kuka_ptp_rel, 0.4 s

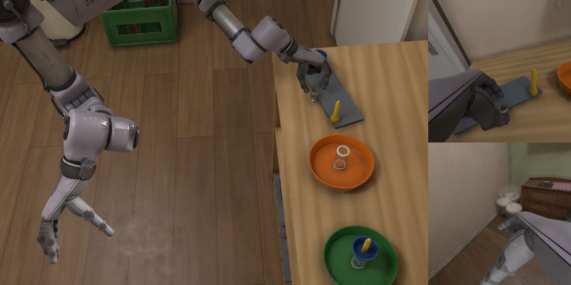R joints 2 -7 126 -48 -99 105, 411 -372 293, 62 -12 -78, -35 -93 -13, 96, tips 15 -12 123, 26 105 124, 5 106 125, -16 106 122, -40 102 103. L joints -30 13 107 -28 -49 95, 329 399 58, 35 -12 -93, -42 -90 -4, 33, tips 15 -23 125, 23 -71 126, 5 -71 125, -11 -40 66, -27 -38 60. Torso joints 735. Base. Camera 892 -352 1132, -47 31 -82, 65 76 -8

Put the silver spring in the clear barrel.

L: PTP_REL {A1 0.98, A2 -0.78, A3 -3.06, A4 -1.19, A5 1.96, A6 1.19}
L: GRIP(2.2)
L: SET_thumb({thumb_x 0.0, thumb_y -6.9, thumb_z 0.1})
L: SET_index({index_x -0.9, index_y 8.3, index_z 0.1})
L: SET_middle({middle_x 0.0, middle_y 8.1, middle_z 0.1})
